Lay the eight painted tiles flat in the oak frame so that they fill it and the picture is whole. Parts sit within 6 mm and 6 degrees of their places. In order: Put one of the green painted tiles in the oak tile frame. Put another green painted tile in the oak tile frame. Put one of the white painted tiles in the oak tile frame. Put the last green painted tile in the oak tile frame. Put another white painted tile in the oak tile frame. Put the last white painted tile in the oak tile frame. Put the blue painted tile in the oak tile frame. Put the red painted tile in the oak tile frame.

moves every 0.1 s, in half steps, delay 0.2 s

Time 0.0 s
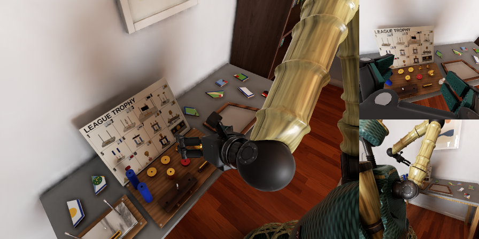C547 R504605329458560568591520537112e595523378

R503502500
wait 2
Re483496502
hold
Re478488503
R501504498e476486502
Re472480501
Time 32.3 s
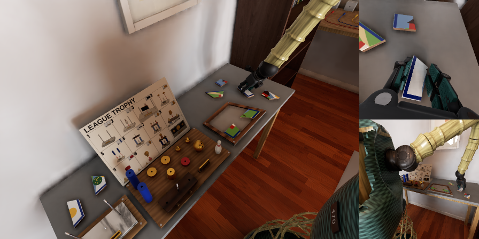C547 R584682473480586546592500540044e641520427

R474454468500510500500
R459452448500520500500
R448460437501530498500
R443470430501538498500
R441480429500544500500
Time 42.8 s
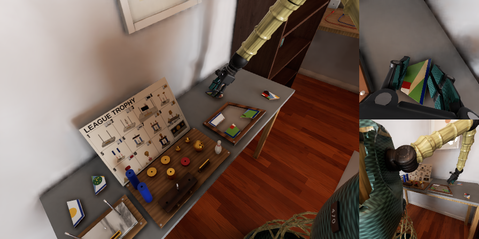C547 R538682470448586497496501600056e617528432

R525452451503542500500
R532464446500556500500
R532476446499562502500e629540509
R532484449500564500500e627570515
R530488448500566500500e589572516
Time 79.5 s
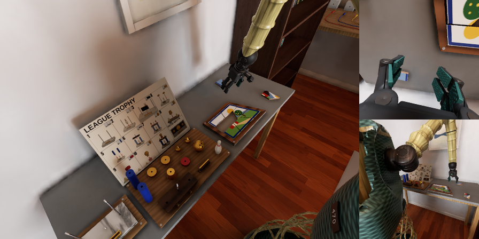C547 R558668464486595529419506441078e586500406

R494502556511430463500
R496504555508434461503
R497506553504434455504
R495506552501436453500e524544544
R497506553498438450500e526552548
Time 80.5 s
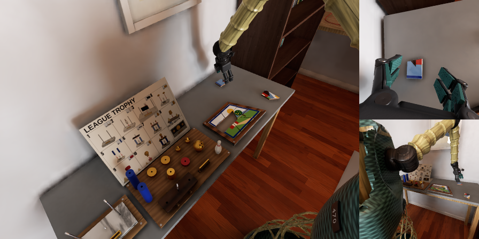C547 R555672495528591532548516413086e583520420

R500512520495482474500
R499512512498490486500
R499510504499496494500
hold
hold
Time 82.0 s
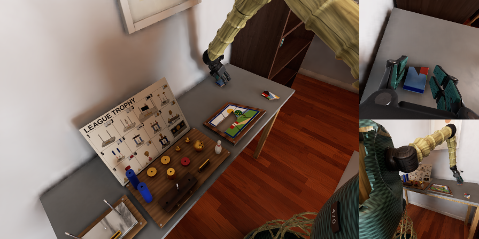C547 R555681500542585532561500421065e573534422

R502502497502500501477
hold
hold
hold
R500498497
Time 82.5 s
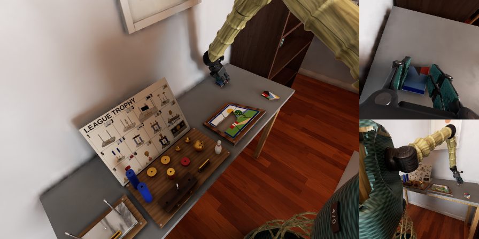C547 R555682500542585533561501421050e573534422

R500490497
R500478490
R497462468e500474490
R494452439e496454476
R489454413498498499500e481448463
R488462395e470448454
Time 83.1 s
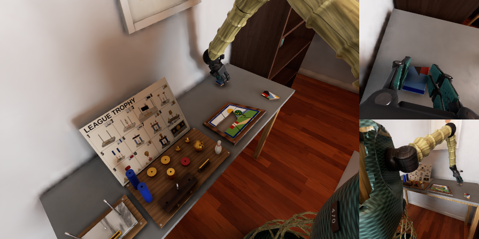C547 R554677496541585533561501421050e573526419

R485472385498496499500e461452449
R487482383e456460449
R485488382498496499500e453468446
R485492379498496499500e452474445
R485494379500496500500e450478444
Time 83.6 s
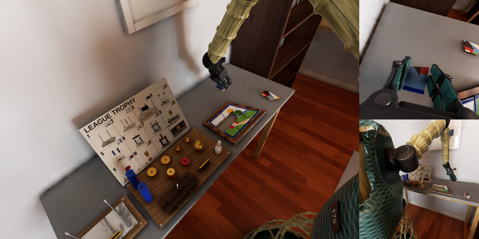C547 R551669468540585534564501423050e564510403

R486498381500496500500e448482442
R486502381498494499500e446488443
R486506381e444494442
R485510382498496499500e445500440
R485514385498496499500e446508443
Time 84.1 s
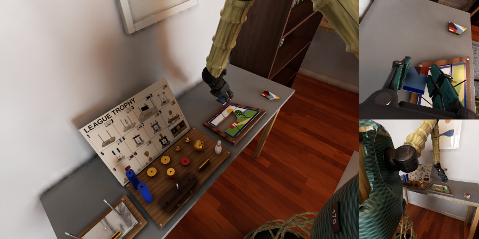C547 R547668437539585536567501426050e550503384

R488516395498496499500e448510447
R490520409497496500500e451514455
R494524429e460522469
R495526448e469524481
R499520472e480524497
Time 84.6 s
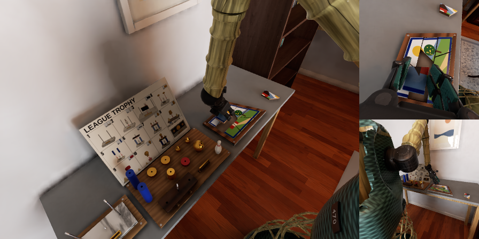C547 R543670412538585538570500429050e539503370

R501514488e489518507
R501508496e496514512
Re499510512
hold
hold
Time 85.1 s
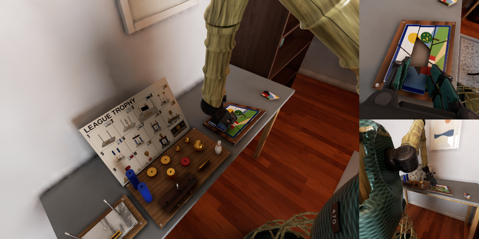C547 R542675405538585537570500429050e534506365

hold
hold
hold
R503502500
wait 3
R503502500502498501500e499510512
R503506502e496514512
R504508505e494516511
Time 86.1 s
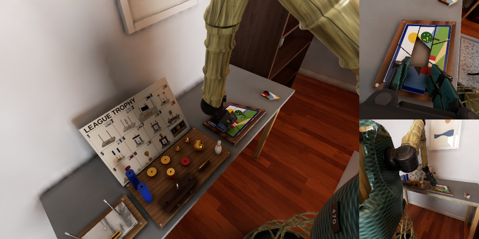C547 R542675405538585537570500429050e534507366

R504508508501500498500
R504508505
R503508500
R501506498
R501506498
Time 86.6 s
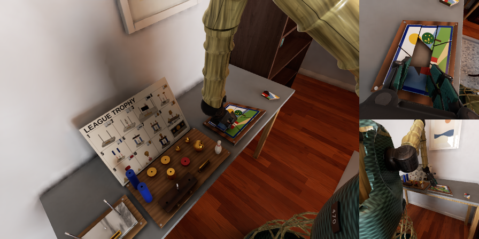C547 R543677406538584538571500429050e532509366

R501500498
hold
hold
hold
hold
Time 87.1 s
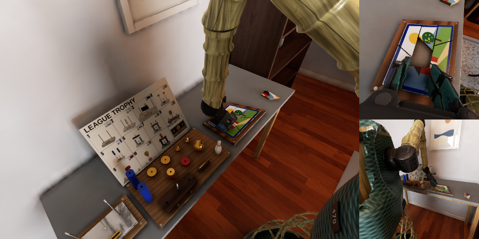C547 R543677406538584538571500429050e532509365

hold
R503502500500500500510
R503502500502500501508
hold
R501500498
R503496500
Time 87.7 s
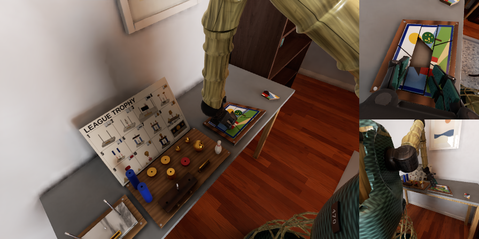C547 R543677407537584539571501429058e531509365

R504492501
R511484506499500502500
R522474514498498503500
R532472524497494508500
R537478531495486514500
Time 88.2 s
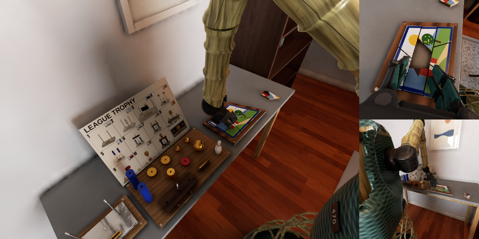C547 R544674408537585538571501429058e535505365

R535484530495482516500e502486484
R528490522496484515500e490498477
R528494516497488510500e505498506
R529496518497488510504e544488554
R531496522497484510500e577480590
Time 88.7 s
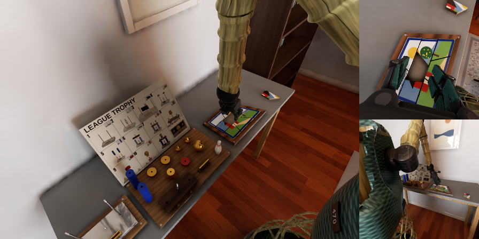C547 R552669415522590538578507438058e538500363

R534496524497482510500e587486593
R530494526499480512503e599490591
R535494530500476510500e610496593
R546494535501472508504e617500588
R551496539502470507500
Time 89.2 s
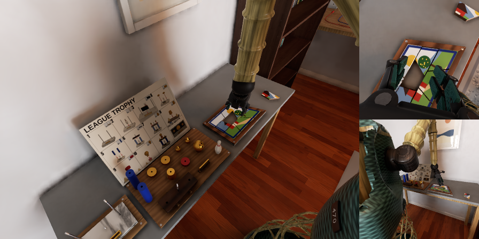C547 R559668420508592537585513449065e561494385

R551498539503470502504
R551496539506470499500e599510552
R552496540505468496504e604512548
R558498542506468492500e592514538
R557500544506468489504e574514529
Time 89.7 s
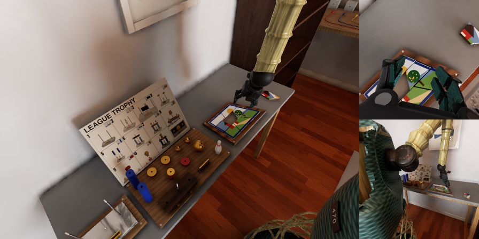C547 R572667432493592539596516478076e601495407

R554502542505468486500e555512520
R555502543504468485500e534508511
R558502542504470485503e527508508
R557504541502470484504e531508509
R557504541501468486500e538510509
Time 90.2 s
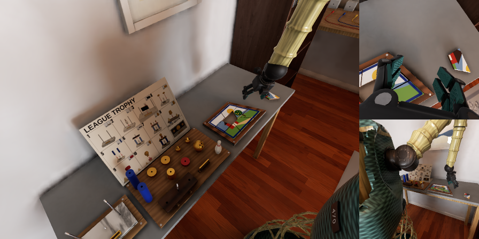C547 R587668444491591540599506509084e621497412

R557506541500468487500e543512510
R555506540497470490500e548514510
R552508538496470495500e553518510
R549510538497470498500e558520510
R546512533497474500500e558524510
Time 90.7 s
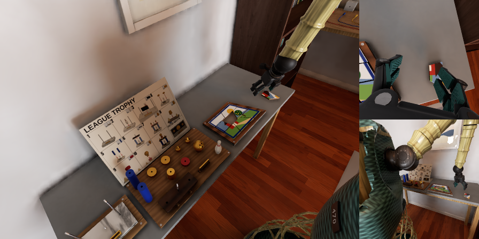C547 R601669455490593536593496537086e639500414

R541512529496478502500e554526509
R536512525496482505500e541526509
R527516518498488503500e523524513
R520516510499492502500e507522513
R511510506
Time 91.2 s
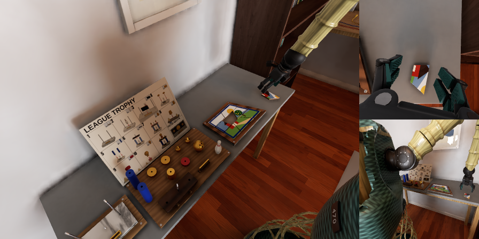C547 R612673463481594529582499557086e656506416

R504506501
R501502498
hold
hold
hold
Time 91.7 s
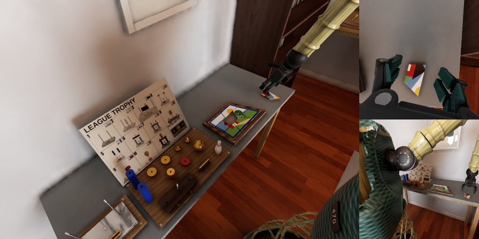C547 R613675464480594528581500559086e658508416

hold
hold
R501498496
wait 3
R501508498500500500496
R500516497500500500483
R499524494500498500500
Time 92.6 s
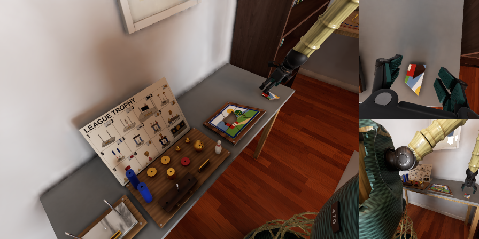C547 R613675464480594528581500559086e658508416

R498526493500498500496
R499522494
R500518497
R501512498
R503510500
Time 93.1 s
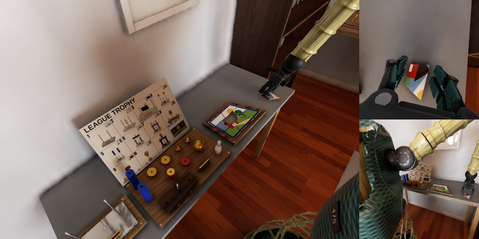C547 R612681463480594528580500559065e659514420

hold
R501502498502500501477
hold
R502500497
hold
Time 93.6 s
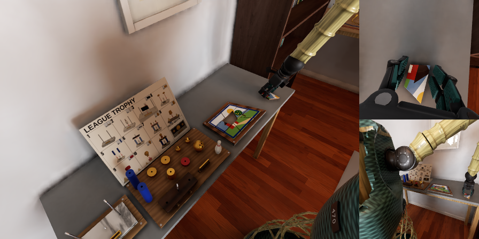C547 R612683463479594528580500559049e661515420

hold
R501492496
R498480493500498500490
R482462481500492500500
R461452465500482500500e459456484
R441452449500466500500e461462485
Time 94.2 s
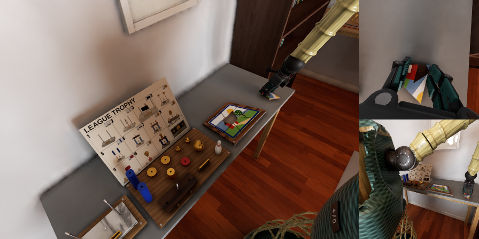C547 R611680463479594528580500560049e659511418

R427460438500450500500e462472491
R422472434500442500500e456480499
R423480436500438500500e444486504
R425488440497436500500
R425494440497434500500
